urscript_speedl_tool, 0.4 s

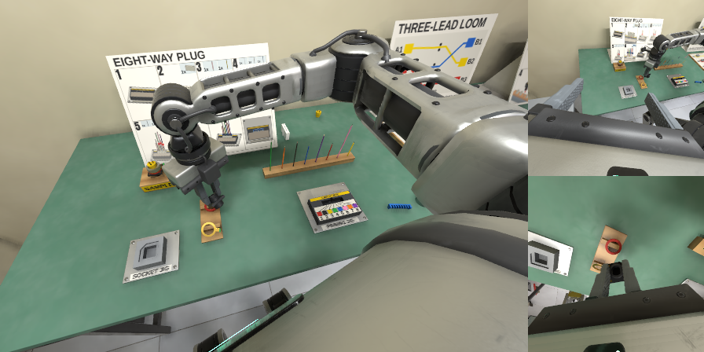R -122 368 249, 5 100 -6, 63 1 78, 22. L -373 60 -90, 7 51 86, 99 8 -12, 110. Base. Head -29 50. Camera 447, 0 77 64, 100 0 0

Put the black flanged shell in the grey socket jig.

speedl(in_tool([0.055, -0.217, -0.025, 0.24, 1.06, -1.24]), a=5) # right
rq_move(255) # right
speedl(in_tool([0.000, 0.000, 0.000, 0.00, 0.00, 0.00]), a=5) # left
rq_move(0) # left
set_base([0.000, 0.000, 0.000])
set_head([0.00, 0.00])
